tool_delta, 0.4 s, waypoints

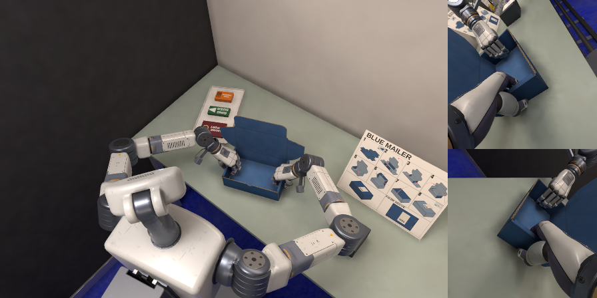R 91 1334 733, 2 100 0, -94 2 34, 4, tips 15 43 122, 18 62 124, 4 63 124, -12 62 122, -27 63 109. L -143 1328 825, -5 100 2, -93 -5 37, 5, tips 16 -43 122, 21 -62 124, 4 -63 122, -12 -63 121, -27 -67 109. Base. Camera 1352, -10 81 58, 99 12 0

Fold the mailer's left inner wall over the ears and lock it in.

R499504481499501501530t499478501i500513500m500512500r500512500l500512500 L502497472503501500532t499523501i500486501m500488501r500488501l500489500 B500500500
